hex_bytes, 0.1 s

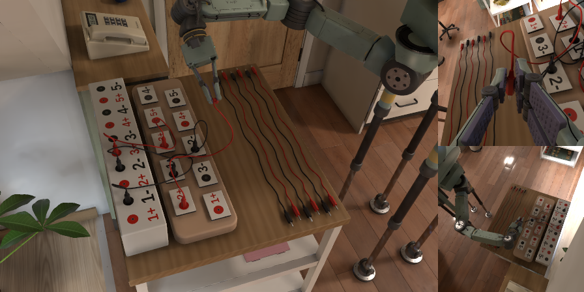R 14 760 851, 32 54 -78, -94 30 -18, 11. Base. Camera 920, 3 75 66, 100 -4 0

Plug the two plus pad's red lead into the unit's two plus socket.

89082E877719910840FFF800800800
